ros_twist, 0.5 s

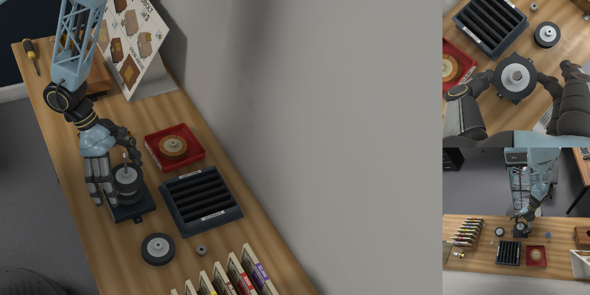R 524 -8 916, 34 -42 -84, -78 -62 -1, 84, tips 0 -56 176, 30 95 177, 0 51 178, -30 95 176. Camera 297 -812 1944, 37 57 -74, 89 -45 9

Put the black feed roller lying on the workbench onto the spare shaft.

twist: {linear: {x: 0.000, y: 0.000, z: 0.014}, angular: {x: 0.00, y: 0.00, z: 0.00}}
gripper: {position: 0.090}
thumb: {thumb_x: 0.000, thumb_y: -0.015, thumb_z: 0.002}
index: {index_x: 0.000, index_y: 0.000, index_z: 0.000}
middle: {middle_x: 0.000, middle_y: 0.020, middle_z: 0.000}
ring: {ring_x: 0.000, ring_y: 0.000, ring_z: 0.000}
